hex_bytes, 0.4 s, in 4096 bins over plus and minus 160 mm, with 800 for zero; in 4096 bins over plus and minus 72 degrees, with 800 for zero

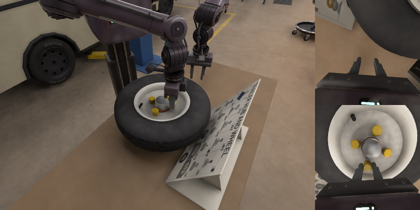R 43 486 493, 0 100 0, 23 0 97, 26. L 174 518 708, 0 100 -1, -97 0 24, 38. Base. Camera 664, -3 71 71, 100 4 0

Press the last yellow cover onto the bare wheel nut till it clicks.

8097FF8B0800800800DBE800800800800800800A6D800800800
